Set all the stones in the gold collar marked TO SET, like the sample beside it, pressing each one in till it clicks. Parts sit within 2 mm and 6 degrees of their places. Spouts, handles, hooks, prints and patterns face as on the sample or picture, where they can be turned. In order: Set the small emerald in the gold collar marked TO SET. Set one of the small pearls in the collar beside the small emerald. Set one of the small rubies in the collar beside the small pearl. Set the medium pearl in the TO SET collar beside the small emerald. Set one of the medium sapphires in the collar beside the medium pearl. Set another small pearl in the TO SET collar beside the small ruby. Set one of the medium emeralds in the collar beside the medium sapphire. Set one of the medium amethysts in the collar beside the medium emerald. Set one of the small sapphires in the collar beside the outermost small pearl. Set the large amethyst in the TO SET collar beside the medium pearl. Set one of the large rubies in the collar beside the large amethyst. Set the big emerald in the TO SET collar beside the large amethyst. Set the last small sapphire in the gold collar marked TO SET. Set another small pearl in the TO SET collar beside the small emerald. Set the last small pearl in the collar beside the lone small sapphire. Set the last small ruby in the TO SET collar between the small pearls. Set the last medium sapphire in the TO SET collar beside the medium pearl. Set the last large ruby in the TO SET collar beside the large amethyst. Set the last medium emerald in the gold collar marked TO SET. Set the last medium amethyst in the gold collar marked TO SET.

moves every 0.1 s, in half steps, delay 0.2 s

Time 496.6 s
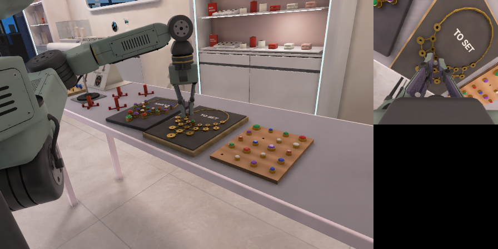C524 R492569436500600500600500499010e406527415

R500516500
R498510499
R500506500
hold
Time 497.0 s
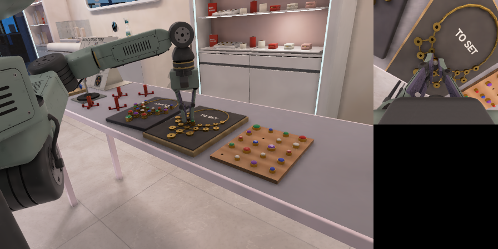C524 R492573436500600500600500499010e406529415

hold
R500508500
R500512500
R500518500
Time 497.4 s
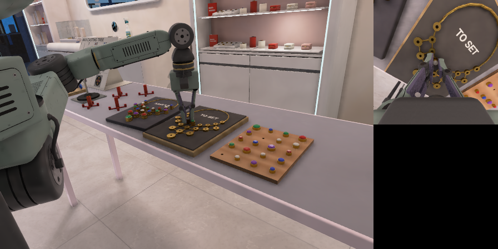C524 R492574436500600500600500499010e406529415

R500522500
R500524500
hold
hold
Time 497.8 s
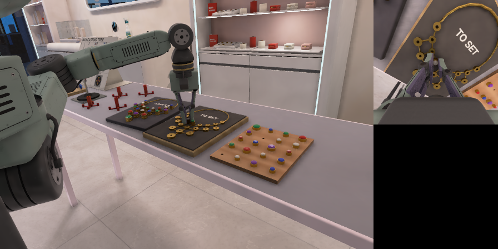C524 R492574436501600501600499499010e405529415

R500512500
R500502500
R500498500
R500496500
hold
